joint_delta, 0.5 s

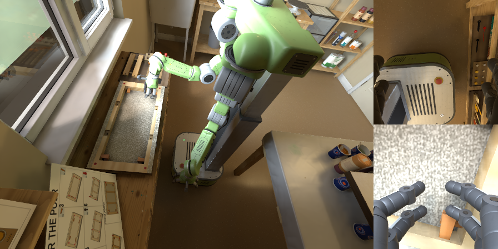R joints -12 -30 54 87 141 120 -137, 449 -114 820, 23 8 -97, 30 -95 0, 25, tips 18 -20 147, 18 20 146, -18 21 147, -18 -20 147. L joints 66 -35 18 87 156 83 -96, 148 349 572, 0 0 -100, 99 -11 0, 126, tips 18 74 147, 18 -74 147, -18 -74 147, -18 74 147. Torso joints 684. Base. Camera 276 654 1636, -9 -57 -82, -99 -5 14

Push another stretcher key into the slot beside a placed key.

R511495527498476542488502t500499500i500501500m500500500r500500500 B500500500
